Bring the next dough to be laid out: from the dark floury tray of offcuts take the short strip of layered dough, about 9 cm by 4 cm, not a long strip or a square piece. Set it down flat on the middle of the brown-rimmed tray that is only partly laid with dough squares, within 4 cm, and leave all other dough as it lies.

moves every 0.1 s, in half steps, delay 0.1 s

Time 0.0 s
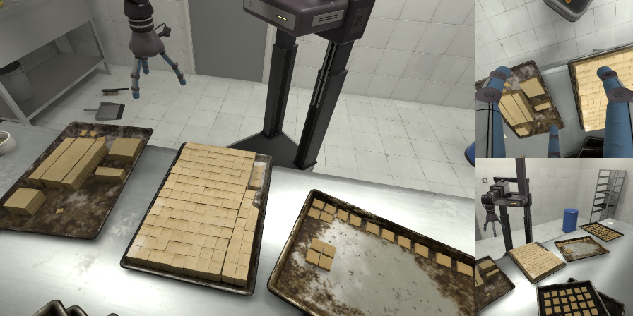C546 R440599425500600500554500416142t500418647i571541647m429541647e457537443

hold
R500500500500516500500t500506500i495497500m505497500
R500500500500540500500t500512500i490494500m510494500
R500500500500576500500t500511500i490494500m510494500
R500500500500608500500t500509499i491495499m509495499
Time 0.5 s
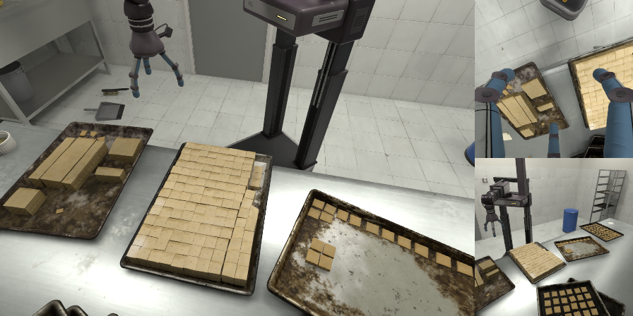C546 R440599425500600500540500408126t500429647i562535647m438535647e457537443

R500500500500632500500t500506500i491495500m509495500
R500500500500646500500t500505500i490495500m510495500
R500500500500652500500t500506500i490494500m510494500
R500500500500654500500t500507500i490494500m510494500
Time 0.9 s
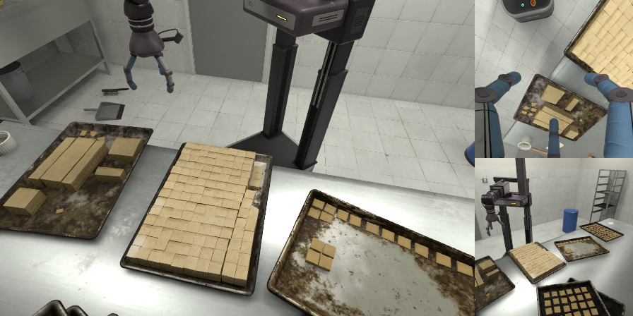C546 R440599425500600500469500405104t500436647i551529647m449529647e457537443

R500500500500654500500t500508500i490494500m510494500
R500500500500654500500t500508500i490494500m510494500
R500500500500644500500t500508500i490494500m510494500
R498500500500630500500t500508500i491495500m509495500
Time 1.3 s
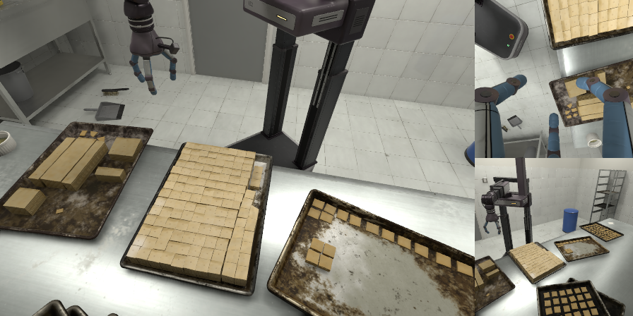C546 R440599425500600500414500449083t500445647i540523647m460523647e457537443

R494500493497604503500t500509500i496497500m504497500
R490500484492576510500t500510500i496498500m504498500
R483498471488554517500t500504500i498499500m502499500
R478496460485544524500t500507499i488493497m512493497
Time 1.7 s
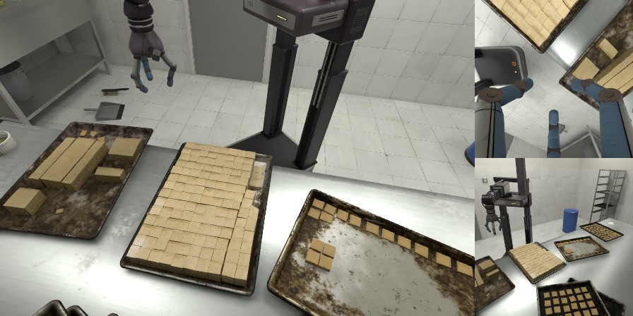C546 R439599423497600499400497501065t500456647i534519647m466519647e457537443

R474492453484542527500t500503500i499500500m501500500
R473490449482542529500t500505500
R471486449483542531500i505503501m495503501
R471482449481540531500
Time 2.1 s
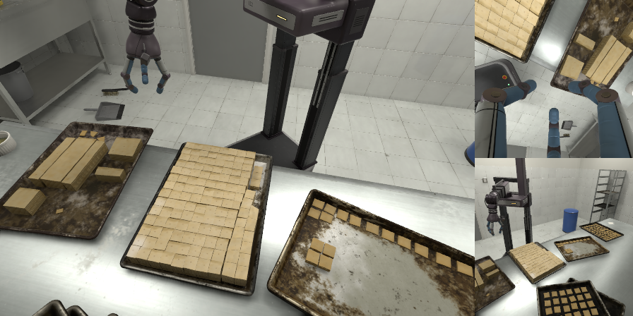C546 R435598416482598493404485525058t500461647i531518647m469518647e461537440

R471478448481540531500
R471476448481540533500
R471472448483542533500
R470468446483542533500
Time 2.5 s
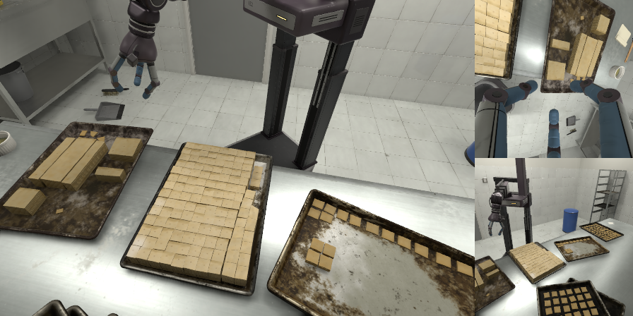C546 R429594407462592490418471549060t500462647i533519647m467519647e467538434

R470464446483540533500
R470462446483540533500
R470460446484540535500
R470456446484540535500
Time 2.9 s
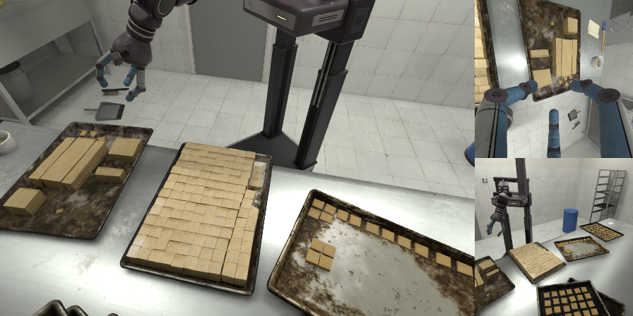C546 R424589400446584492434464566060t500462647i533519647m467519647e471537427

R470452444484540535500
R470450444484540537500
R470448444486538536500
R471448448488536534500
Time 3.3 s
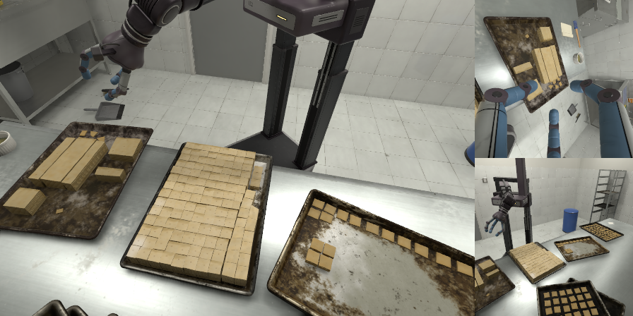C546 R419581390429570500460460582060t500462647i533519647m467519647e474537412

R474454455489530530500
R481462464492522525500
R486474477496516516500
R493484487498508509500
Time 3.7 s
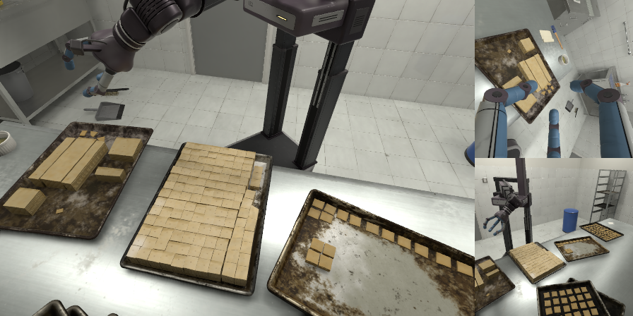C546 R415575385421561507477460589060t500462647i533519647m467519647e475537404

R497492495499504504500
hold
hold
hold
hold
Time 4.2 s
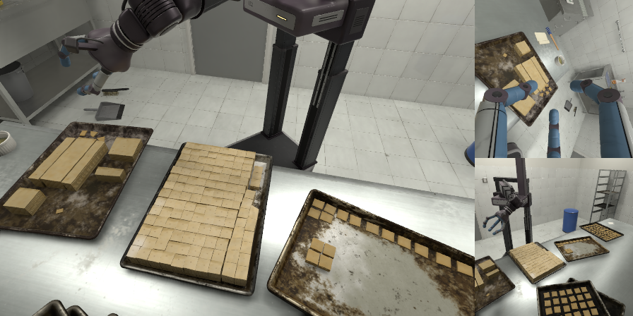C546 R414573384419558509481459589060t500462647i533519647m467519647e475537401

R500502500
R500510500e500508500
R500520500e500520500
R500532500e500532500
R500544500e500544500
R500556500e500552500
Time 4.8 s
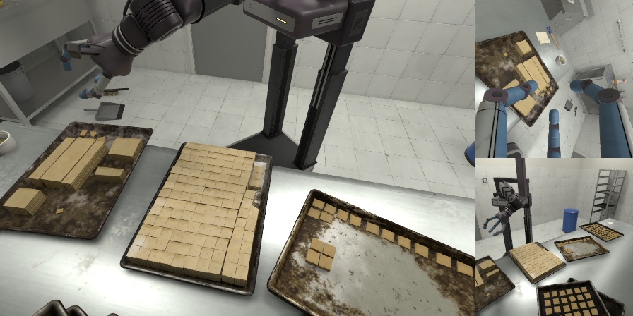C546 R414577384419558509480459589060t500462647i533519647m467519647e475541401

R500566500e498560500
R500574500e496562501
R500574500e496562501
R500572500e496562501
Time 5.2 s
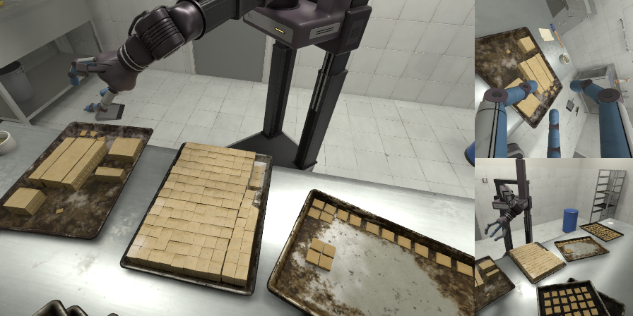C546 R414587384420559509480460589060t500462647i533519647m467519647e475551401

R500572500e498562500
R500570500e498562500
R500570500e498562500
R500568500e500562500
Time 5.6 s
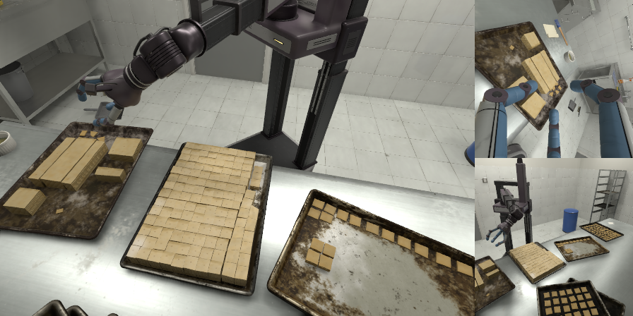C546 R415596384420560509480460589060t500462647i533519647m467519647e475558401

R500568500e500562500
R500568500e500562500
R500568500e500562500
R500568500e500562500
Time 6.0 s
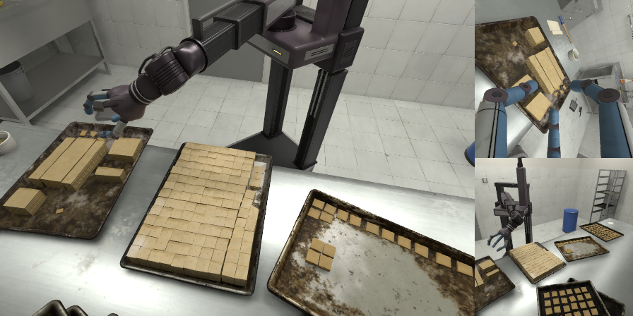C546 R415608384420560509480460589060t500462647i533519647m467519647e475571401

R500572500e498562500
R500570500e498562500
R500568500e500562500
R500568500e500562500
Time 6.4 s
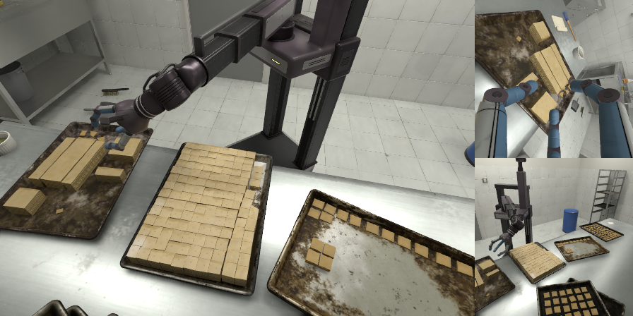C546 R415617384420560509480460589060t500462647i533519647m467519647e475578401

R500570500e498562500
R500568500e500562500
R500570500e498562500
R500570500e498562500
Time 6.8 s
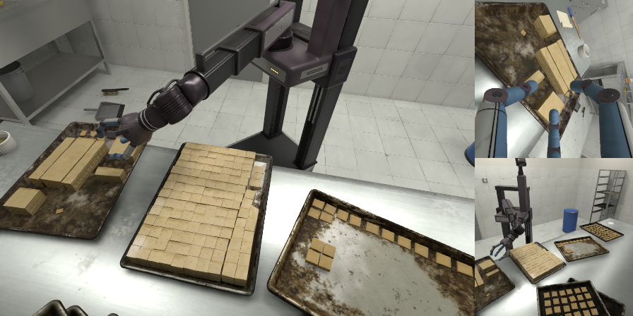C546 R415626384420560509480460589060t500462647i533519647m467519647e475588401

R500566500e500562500
R500560500e502562500
R500550500e504556501
R500536500e504542501
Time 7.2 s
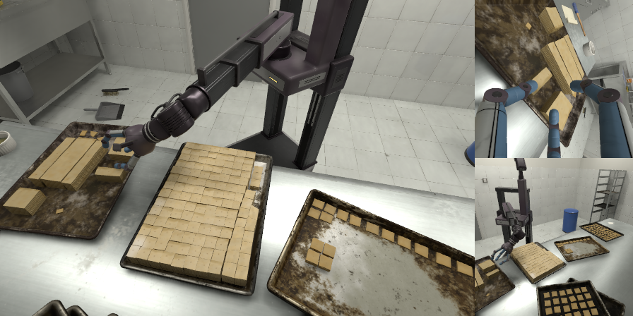C546 R415637384420559509480460589060t500462647i533519647m467519647e475601401

R500522500e502524500
hold
hold
hold
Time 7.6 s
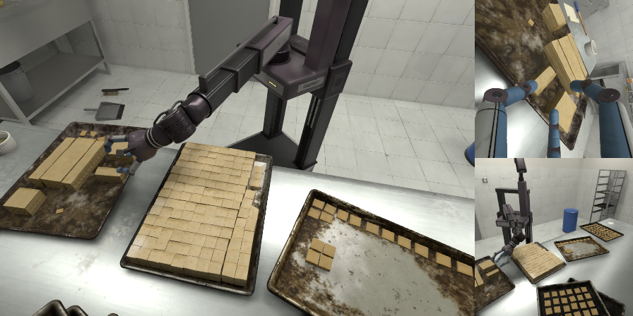C546 R415640384419558509480459589060t500462647i533519647m467519647e475604401

R499500496
R496502493
R487510489499502494500
R473524490499502486500
R456540490498502476500
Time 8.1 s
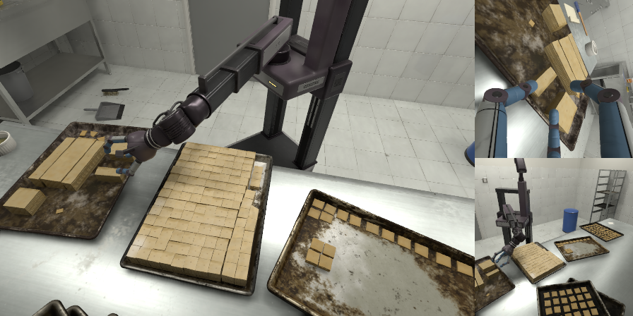C546 R414640383420559509480460589060t500462647i533519647m467519647e475604400

R443550494496502468500
R436554499495502464500
R437552503495500464500t500503500i498498500m502498500
R446542505496500468500t500508500i493496500m507496500
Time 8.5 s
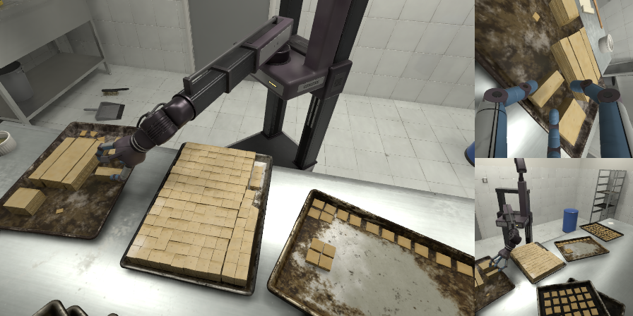C546 R407647382429570509476464590060t500462647i533519647m467519647e463604398

R460532504496500476500t500512500i490494500m511494500
R476520502498500484500t500512500i489494500m511494500
hold
Rt500504499i495497498m505497498
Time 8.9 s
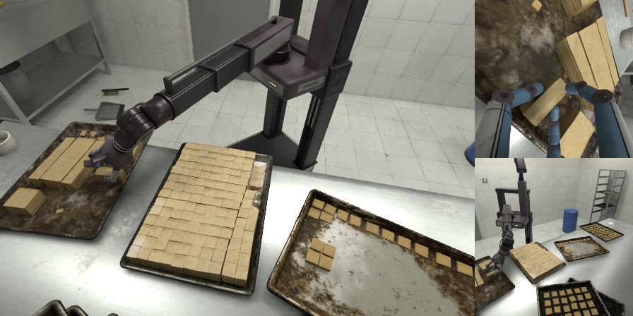C546 R400653382440580508471470591039t500473647i524514647m476514647e451604399

Rt500504499i496497498m505495498
Rt500504499i496498499m505495498
Rt500504499
hold
hold
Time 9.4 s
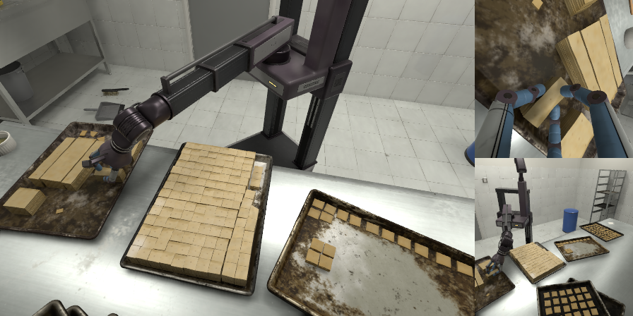C546 R400653382442581507471471591030t500476647i517510645m479514646e449604399

hold
R498494500
R498482500t500504499e500482502
R498464500e500466502
R500444500e504452501
R500430500m505495498e508442500
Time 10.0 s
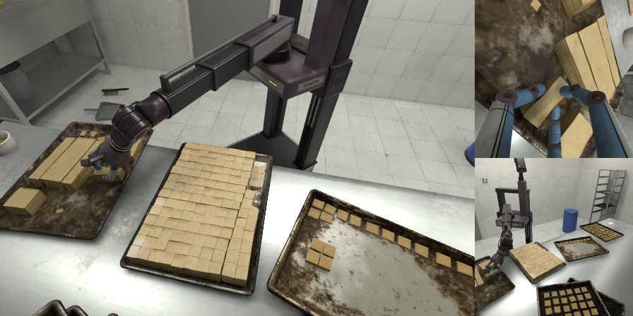C546 R399652382442581507471470591030t500476647i516510645m479514647e449602399

R500426500e508438500
R500426500e504438501
R500436500e499438502
R500454500e496450501
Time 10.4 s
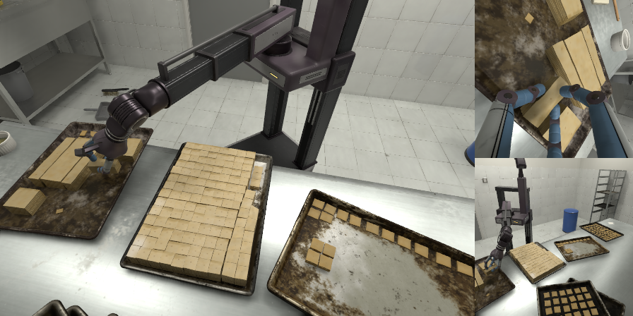C546 R399642382440580508471470591030t500475647i516510645m480514647e450592399

hold
hold
hold
hold
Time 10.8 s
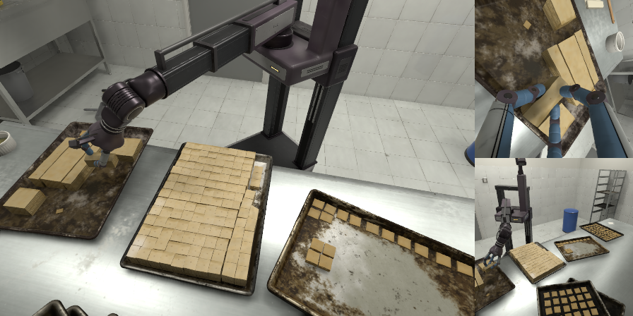C546 R399636382441581507471470591029t500475647i516510645m480514646e449586399

R521498493500494500500
R543498483499488502500t500505498
R581496468499478504500
R609494457499470504500
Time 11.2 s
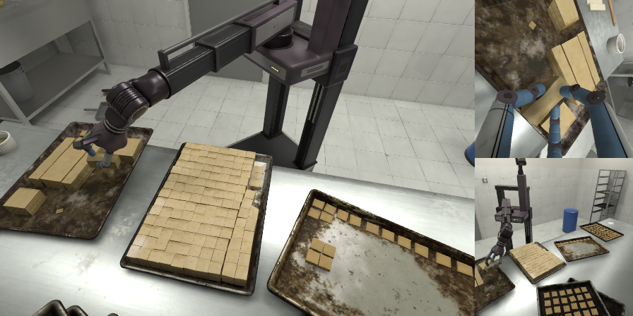C546 R403636381441580505468470590029t500476647i516510645m480514646e452586399

R630494449499464506500
R639492445499460506500
R644492442499458506500
R644492442499458504500
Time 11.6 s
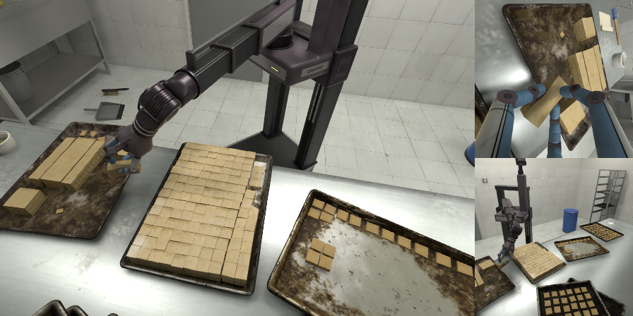C546 R425634371438578492450469581029t500476647i516510645m480514646e474586399

R646494441499458504500
R646494441499458502500
R646494441499458502500
R646494441499458502500
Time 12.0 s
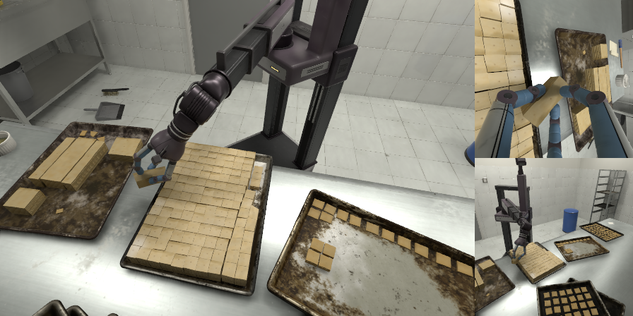C546 R445634363439577480436468570029t500476647i516510645m480514646e489586399

R646496441499458502500
R646496441499458502500
R644496442499458502500
R644498442499458502500
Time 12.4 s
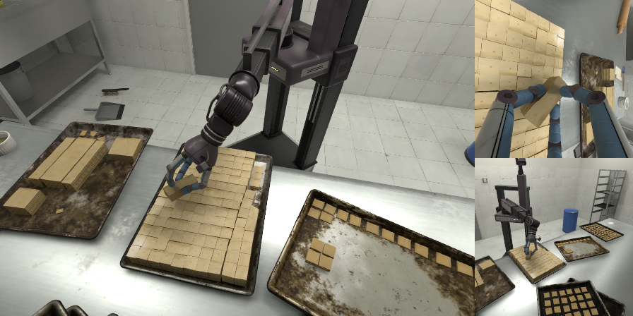C546 R467633353444576466423467554029t500476647i516510645m480514646e506586399

R644498440498458500500
R644500440500458500500
R644500440500458500500
R644500442500458498500
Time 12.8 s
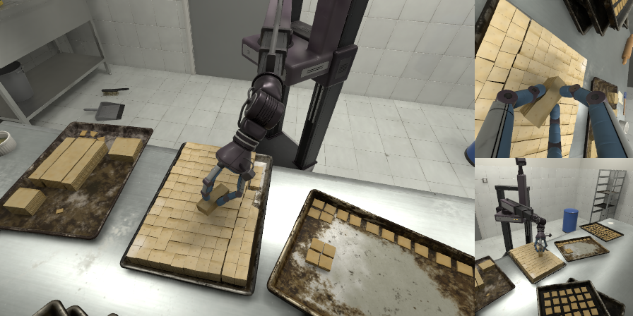C546 R490633343452575454413466536029t500476647i516510645m480514646e521586397

R644500440500456498500
R644500440501456498500
R644502440501458498500
R644502440502458500500
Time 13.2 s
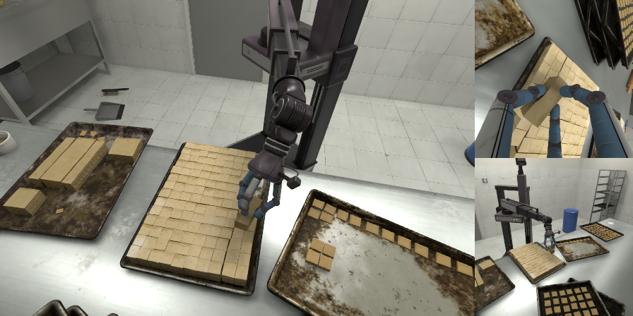C546 R515633333466575444406467512029t500476647i516510645m480514646e537586392

R644504440502458500500
R644504440504458499500
R644506440503458497500
R644506440503458497500
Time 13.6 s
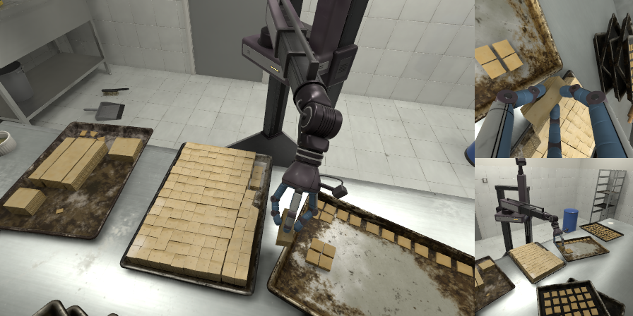C546 R538633323479577439406467491029t500476647i516510645m480514646e550586386

R643506438503458497500
R643506438506456499500
R643506438506458499500
R641506438506458499500
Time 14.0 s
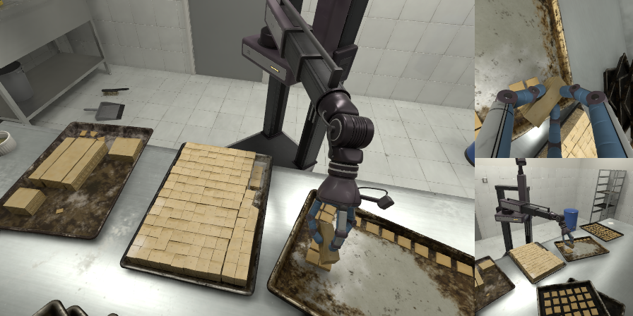C546 R558634314492578438410468472029t500476647i516510645m480514646e559586379

R638506441506460499500
R627506446506462499500
R604504456504468501500
R578502466502476500500
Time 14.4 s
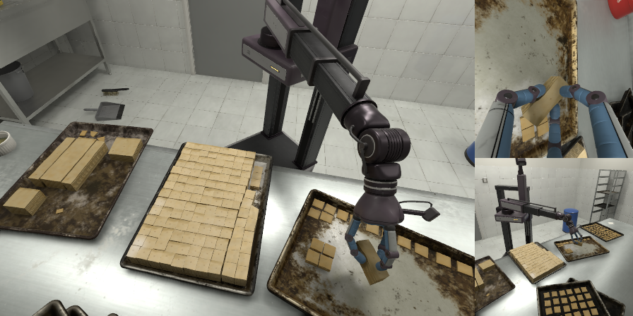C546 R581636304506580440418470451029t500476647i516510645m480514646e573586366

R547500480502486500500
R524500490
R510500498
hold
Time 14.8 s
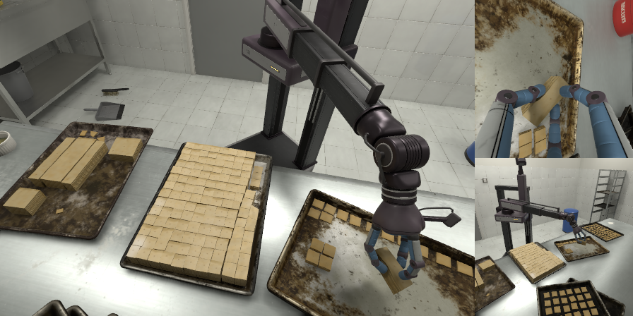C546 R587636302510580441422470446029t500476647i516510645m480514646e577586363

hold
hold
hold
hold
